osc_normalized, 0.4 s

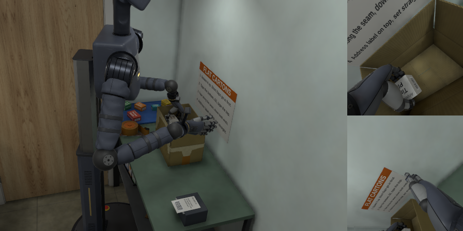R 409 -48 383, 3 100 -4, 95 -4 -32, 30, tips 56 104 74, 27 143 97, 4 154 102, -18 145 98, -40 125 83. L 317 247 168, -37 -11 -92, -88 -27 38, 58, tips 15 -10 124, 21 -83 125, 4 -83 125, -12 -81 122, -28 -80 109. Base. Camera 224 -1395 1153, 5 87 -50, 100 -1 8

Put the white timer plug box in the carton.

[0.000, 0.000, 0.000, 0.000, 0.000, 0.000, 0.38, 0.000, 0.000, 0.000, 0.000, 0.000, 0.000, 0.000, 0.000, 0.000, 0.000, 0.000, 0.000, 0.000, 0.000, 0.000, -0.023, 0.073, -0.508, 0.000, 0.000, 0.000, 0.09, -0.006, 0.002, -0.001, 0.000, 0.000, 0.000, 0.000, 0.000, 0.000, 0.002, 0.007, -0.001, 0.000, 0.000, 0.000, 0.000, 0.000, 0.000]
